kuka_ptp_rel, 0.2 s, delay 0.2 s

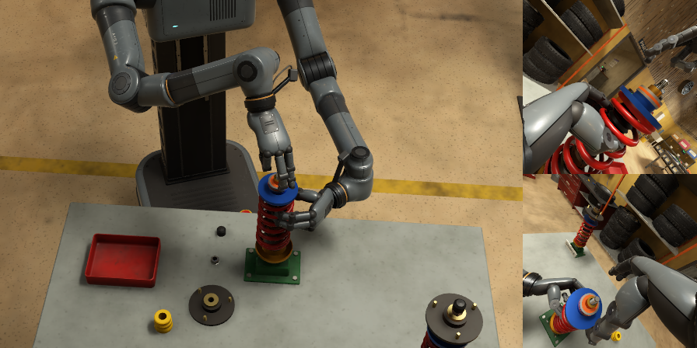R joints 69 17 -38 85 31 -98 50, 664 32 404, 1 0 -100, 100 8 1, 96, tips 17 -13 122, 29 106 123, 6 107 124, -13 41 67. L joints 35 13 2 63 102 -66 3, 670 41 254, -27 -96 0, -96 27 -10, 37, tips 20 -12 124, 25 -67 124, 6 -64 126, -14 -43 56. Torso joints 660. Base. Camera 1735 -347 1725, -61 20 -77, 27 96 3

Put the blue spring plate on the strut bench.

R: PTP_REL {A1 -1.83, A2 -0.13, A3 -1.10, A4 0.18, A5 -1.19, A6 1.51, A7 0.46}
L: PTP_REL {A1 -0.02, A2 0.03, A3 0.05, A4 -0.02, A5 0.05, A6 -0.06, A7 -0.03}
L: GRIP(22.0)
